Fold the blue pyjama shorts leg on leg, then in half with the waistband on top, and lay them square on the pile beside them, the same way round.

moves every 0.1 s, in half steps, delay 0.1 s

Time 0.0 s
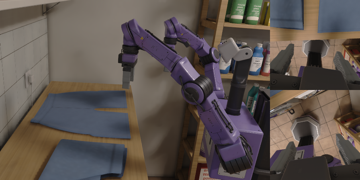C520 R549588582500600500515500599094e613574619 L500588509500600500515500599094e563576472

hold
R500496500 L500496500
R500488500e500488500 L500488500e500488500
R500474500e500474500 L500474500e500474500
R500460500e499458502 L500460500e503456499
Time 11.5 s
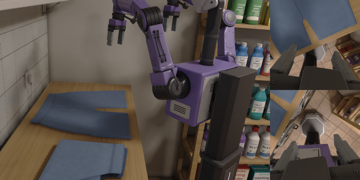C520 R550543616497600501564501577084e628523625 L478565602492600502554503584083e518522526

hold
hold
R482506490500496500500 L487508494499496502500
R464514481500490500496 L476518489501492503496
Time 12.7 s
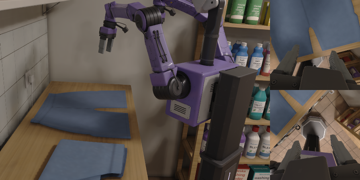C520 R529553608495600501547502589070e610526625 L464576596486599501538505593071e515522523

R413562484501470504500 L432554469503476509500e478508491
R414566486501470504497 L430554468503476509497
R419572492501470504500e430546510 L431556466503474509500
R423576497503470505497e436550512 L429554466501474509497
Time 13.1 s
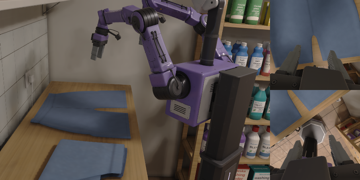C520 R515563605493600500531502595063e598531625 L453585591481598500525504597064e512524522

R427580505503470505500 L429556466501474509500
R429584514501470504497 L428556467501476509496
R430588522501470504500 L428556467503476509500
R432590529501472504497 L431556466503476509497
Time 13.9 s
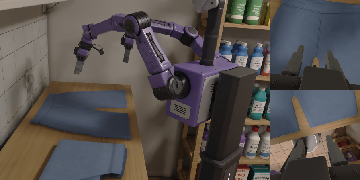C520 R493590611489599499500502600051e580549629 L431603580473596497497503600051e505528525

R454594555501476504500 L441546473501478509500
R458590556501476504496 L443544474501480509496
R465586554503480503500e479562514 L449540476502482507500
R471580554503480503500 L453538477502484507500
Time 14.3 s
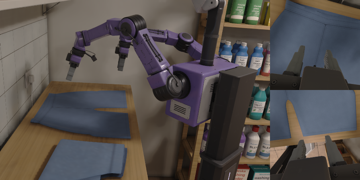C520 R485605620488599497487501599047e575559632 L422610576469595494485502599047e501532528

R474574551501484503500 L458532479502484507500
R480564546501486503500 L464528482501486504500
R486544531501490503500 L476518489
L487510494501494503497
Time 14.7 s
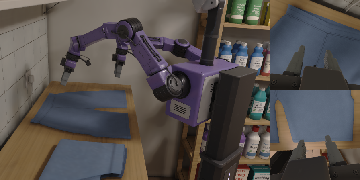C520 R481617628487599496478501597047e572568633 L415615573467594492477501597047e497535530

L497504497501498503497
hold
R502500501500500500500 L500498500500500500500
hold
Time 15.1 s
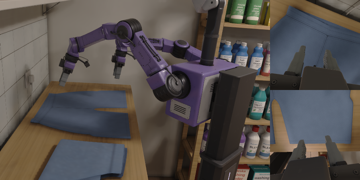C520 R481619629486599497476500597047e572569634 L414616572466594492476500597044e496536531

L500500500
hold
hold
hold
hold
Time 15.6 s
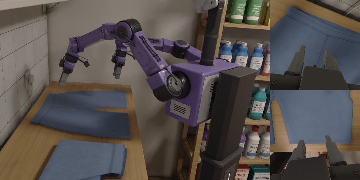C520 R481619629486599497476500597047e572570634 L414616572467594492476500597044e496536531

B501500499
B509500489
B523499471
L498502508 B537498453
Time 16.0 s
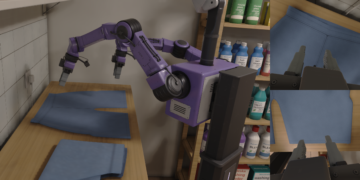C520 R481619630486599497477500597047e572570635 L413616574467594492476500597044e495536532

R497508516 L497506518 B543498447
B539498454
B525499470
L506492487
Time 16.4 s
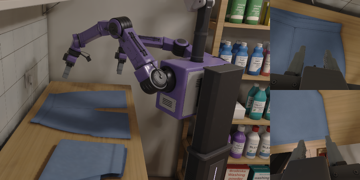C520 R484620659486599498490500599047e575570649 L409617613466594496490501599044e486536558

R507488477 L508490475e495498490
R510486474
hold
hold
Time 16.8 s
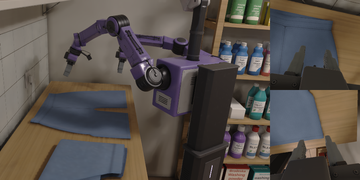C520 R485619661486599499492500600047e577568652 L409616616466594497491500600044e485535560

hold
hold
hold
hold
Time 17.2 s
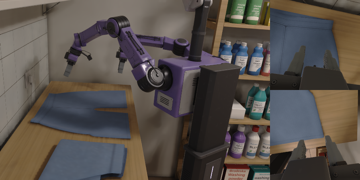C520 R484620663486599498492500600047e576569651 L409617617466594496492501600044e484536561

hold
hold
hold
hold
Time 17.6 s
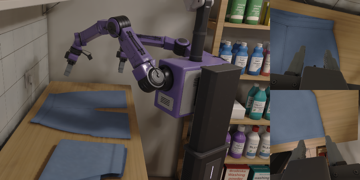C520 R485618661486599499492500600047e576569651 L410616616466594497492500600044e484536561

R503510499501500498500 L486510504
R507520498 L472522508500500500503
R508536502501500496500 L455538517
R506546506500500494500 L442550524499502502500
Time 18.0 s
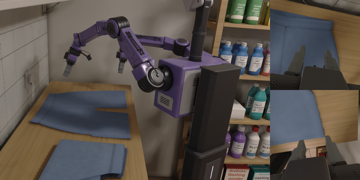C520 R485620661486599499492500600047e576570651 L408617617466594497491500600047e482538562

R506552508500500492500 L435556526
R508552507500502492500 L435558526
R510554503500502492500 L439558523
R510556503500502492500 L443560522501500503500
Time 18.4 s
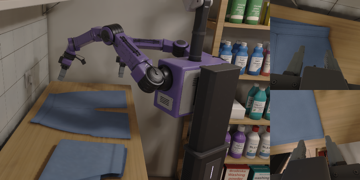C520 R486628662490600499492500600047e575572652 L399626621466594497492501600047e476548568

R507558504500500492500 L450560520
R503556503500500492500 L457560516501502503500
R502554501500500494500e483534493 L465556510
R503552499500500494500e488534492 L472554508
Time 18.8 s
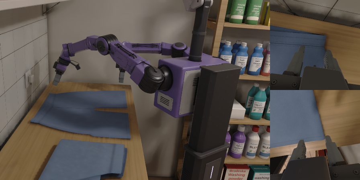C520 R487637663495600499493500600047e573576651 L390635624465594497492500600047e471562572

R503548499e489534496 L479550506
R502546501501500496500 L484546505499500502500
R500542500501500496500 L486540504
R500538500501500496500 L491536503
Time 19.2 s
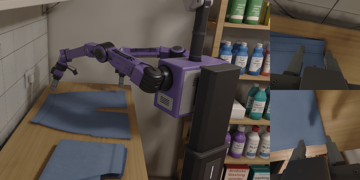C520 R488645663498600499493500600047e572582650 L386644625465594497493500600047e468571574

R500530500 L493532502
R500524500501500498500 L496526501
R500516500 L497516501
L500508500
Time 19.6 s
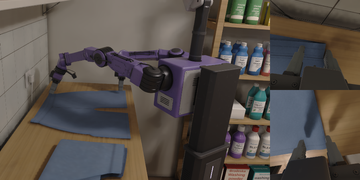C520 R488650663499600500493500600047e570585648 L385649625464593497493500600047e468577576

hold
hold
hold
R501504498 L500504500
R501508498 L500508500
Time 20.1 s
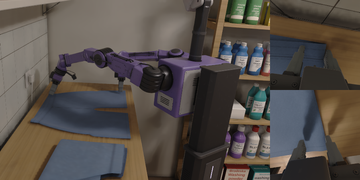C520 R488651663500600500493500600047e570585648 L385650625464593497493500600047e468578576

R501512498 L500510500
R501512498 L502512501
R501512496 L502512501
R501512496 L502512501
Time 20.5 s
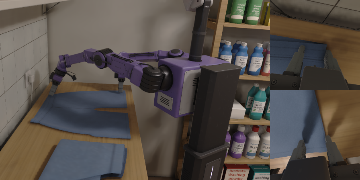C520 R488653662500600500493500600047e570586648 L385652625464593497493500600047e467579576

hold
hold
hold
hold
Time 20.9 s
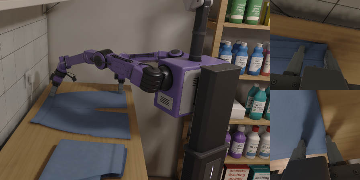C520 R488654662500600500493500600047e570586648 L385653625464593497493500600047e467579576

R500502500 L500502500
R500504500 L500504500
hold
hold
R500500500500500500497
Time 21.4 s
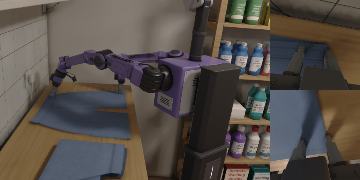C520 R488655662500600500493500600047e569587648 L385654625464593497493500600047e467580576

R500500500500500500508
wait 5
R502500501 L500502500
R502502501 L500504500
hold
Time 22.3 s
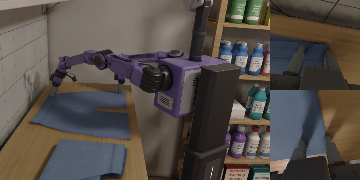C520 R488655662500600500493500600045e569587648 L385654625464593497493500600047e467580576

R500502500
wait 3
R500504500 L500504500
L500506500
hold
R500504500
hold
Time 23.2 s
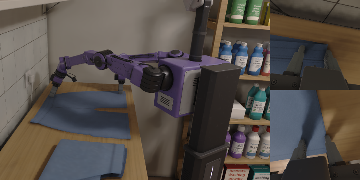C520 R488655662500600500493500600045e569587648 L385654625464593497493500600047e467580576

hold
R500504500501500498495 L500506500500500500496
hold
hold
R499504502500500500500
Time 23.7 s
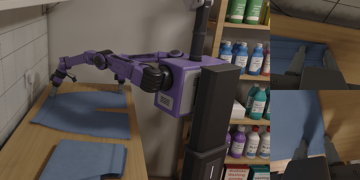C520 R488655662500600500493500600040e569587647 L385654625464593497493500600043e467580576

hold
R499504502500500500496 L499506502501500498494
hold
hold
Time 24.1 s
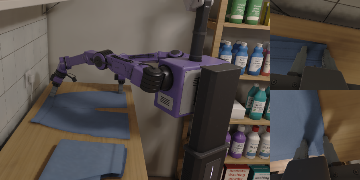C520 R488655662500600500493500600036e569587647 L385654625464593497493501600037e467580576

hold
hold
R499504502500500500495 L499504502502500501495
hold
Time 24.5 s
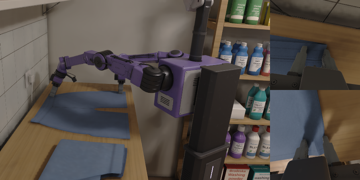C520 R488655662500600500493500600031e569587647 L385654625464593497493501600033e467581576

hold
hold
hold
R499504502500500500495 L497506501500500500495
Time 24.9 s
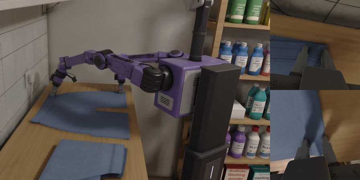C520 R488655662500600500493500600031e569587647 L385654625464593498493500600033e467580576

hold
R499504504500500500495 L497506501500500500495
hold
R499504504501500498495 L497504501500500500495
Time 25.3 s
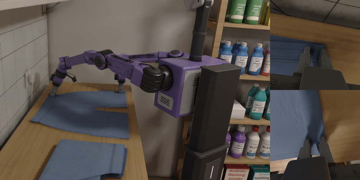C520 R488655662500600500493500600022e569587648 L385654625464593497493500600023e467580576

hold
hold
hold
hold
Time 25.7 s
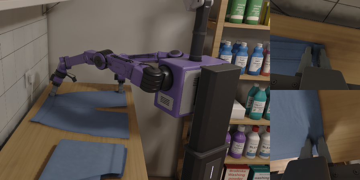C520 R488655662500600500492500600018e569587647 L385654625464593497493500600019e467580576

R500504500500500500495 L497506501500500500495
hold
R500504500
hold
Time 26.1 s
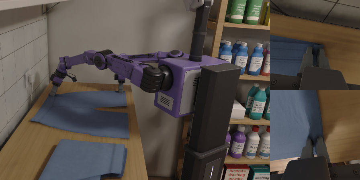C520 R488655662500600500492500600013e569587647 L385654625464593497493500600014e467580576

hold
R499504502500500500496 L498506499500500500495
hold
hold
hold
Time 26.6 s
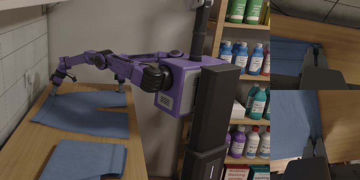C520 R488655662500600500492500600009e569587647 L385654625464593498493500600010e467580576

R500504500500500500497 L498506499500500500497
hold
R500504500500500500504
hold
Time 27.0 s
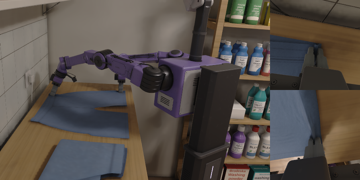C520 R488655662500600500492500600003e569587648 L385654625464593498493500600009e467580576

L499506497498500499497
R499504502501500498495
hold
hold
hold
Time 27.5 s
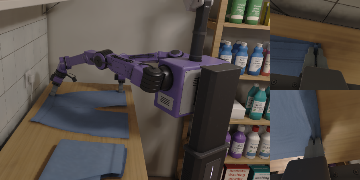C520 R488655662500600500492500600003e569587647 L385654625464593497493500600009e467580576

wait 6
R500494500 L499498497
R498482499499502502500 L499492497500500500500
R499472497 L499484497
R499462496 L499476496
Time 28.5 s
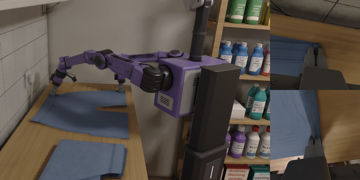C520 R488655662500600500492500600003e569587648 L385654625464593497493500600008e467579576

R502456492497500501500 L502468494
R502452492 L502466492499500502500
R504450489497500503500 L503464490
R502446486e517474512 L504464489
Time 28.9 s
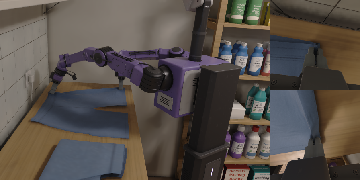C520 R488648661499600499493501600003e571583649 L385649625464593498493500600008e468575575

R503444484499500504500 L504462489499500502500
R501440482499500504500 L504458487
R503436478497500503500 L503456482501500504500
R503432471496500505500 L505454478500500506500
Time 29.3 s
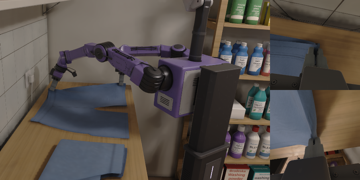C520 R488640659497600498493501600003e573578651 L385644623463593497493500600008e468569574

R503428463494500505500 L504452472500500508500
R503424455494500505500 L506448468498500508500
R503422451494500505500e515462500 L507448463498498508500e515438471
R503424444494500505500 L509448459498498508500
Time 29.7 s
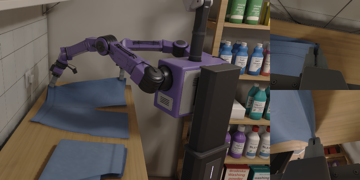C520 R488628653494600496493504600003e575571651 L386636619459591498493500600008e471559571

R504428440494500506500 L507452456500500506500
R504432439496500507500 L508456454500500508500
R505436437494500506500 L508460452500500508500
R506440433494500505500 L508464452500500508500
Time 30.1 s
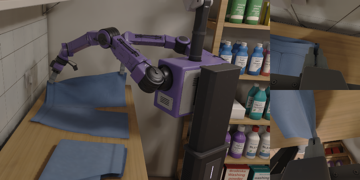C520 R488617644491599493493506600003e577565651 L387629612456590497493500600008e473550565

R507444431492500504500 L509466450500500508500
R506448426492500504500e505474489 L508468448500500508500
R507452425492500504500e504476489 L508470446497500510500
R507454425492500504500e504478489 L509472444497500510500
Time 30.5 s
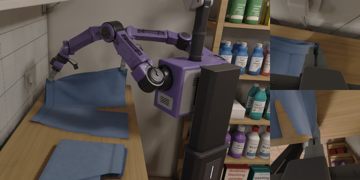C520 R489608634488599490493509599003e579559649 L388623605452587497493499600008e477542561

R507460425492500504500e502476486 L509478444497500510500
R506464426e503478484 L508482446500500508500
R505470428495500503500e501480484 L508488448500500508500
R507474431495500503500e498482485 L507492450500500508500
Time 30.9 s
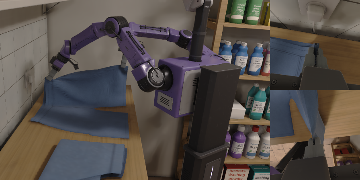C520 R490601622486598486493513599003e579556647 L390619596447585496493500600008e482535557

R505478435495500503500 L507496450500498508500
R507482437 L506496452498498508500
R506484441496500501500 L505496456498500508500
R505486443496502501500 L505498458498500508500
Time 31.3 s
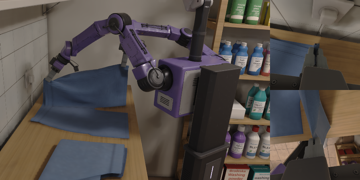C520 R491597611485598484492515599003e579553644 L391618588443582496493500600008e486532554

R504488447 L504498459500500506500
R505490451497500501500 L505498462500500506500
R503492455497500501500 L505498464
R504494459e496500492 L505498470498500506500
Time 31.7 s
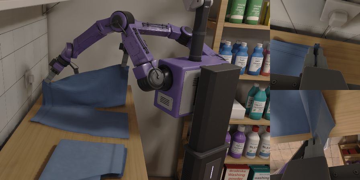C520 R491595602485597483493516598003e578550641 L391618581440580496493500600008e489529553

R504496472497500501500e495502496 L503500478
hold
hold
hold
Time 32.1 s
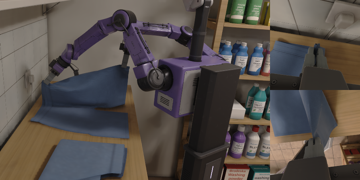C520 R492594597484597482493517598003e577550640 L392618577438579496493500600008e490528553

hold
hold
hold
hold
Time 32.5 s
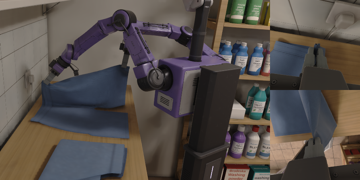C520 R492594597484597482493517598003e577550640 L392618577438579495493500600008e490528553

hold
hold
hold
hold
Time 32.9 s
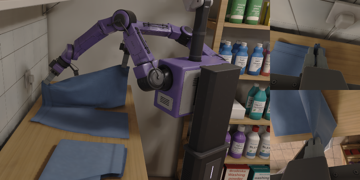C520 R492594597484597482493517598003e577550640 L392618577438579495493500600008e490528553

hold
hold
hold
hold
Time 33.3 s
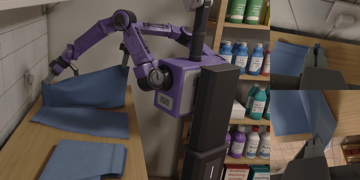C520 R492594597484597482493517598003e577550640 L392618577438579495493500600008e490528553

hold
hold
L499498502
L501498504 B500500501
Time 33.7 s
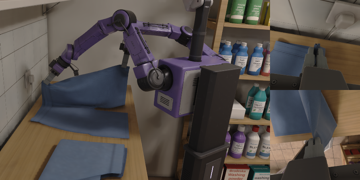C520 R492594597484597482493517598003e577550640 L392618577438579495493500600008e490528553

R501500503 B500500502
L501500504 B500500504
R501498504500502500500 L500500506 B500500505
R503498505 L501500509500502500500 B500500507
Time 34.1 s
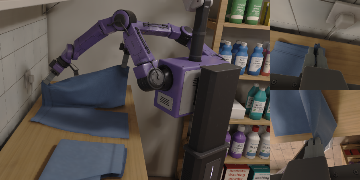C520 R492595597484597482492517598003e577550640 L392618577439579495492500600008e490528553

R503498505 L502498513 B500500508
R506500508500502500500 L503498518500504500500 B500500509
R507500511500504500500 L504498522 B500500510
R508500515 L504500528500504500500 B500500511
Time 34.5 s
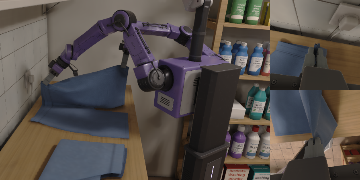C520 R491594596484597481491517598003e576550640 L391618575439579494491500600008e490528552

R507498517500506500500 L505500533500504500500 B500500513
R507498517500506500500 L503500537502506501500 B500500514
R509498519500506500500 L505500539502506501500 B500500515
R510500522500506500500 L505498544502508501500 B500500516
